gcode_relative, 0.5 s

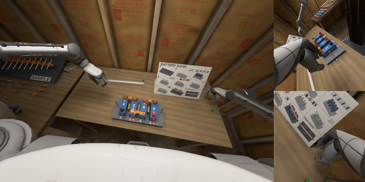R 581 -571 84, 0 1 -100, 96 29 0, 34, tips 14 25 134, 25 75 136, 7 76 135, -11 43 71. L 506 298 263, 0 0 -100, 20 98 0, 28, tips 15 -28 134, 26 -72 135, 7 -73 135, -11 -44 71. Base. Head 5 55. Camera 127 6 760, 57 5 -82, 9 -100 0

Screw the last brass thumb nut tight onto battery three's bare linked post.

T1 G91 G1 X26.7 Y-59.2 Z-31.3 A0.2 B-0.1 C-10.2 S34.2
T2 G91 G1 X0.0 Y0.0 Z0.0 A0.0 B0.0 C0.0 S28.3
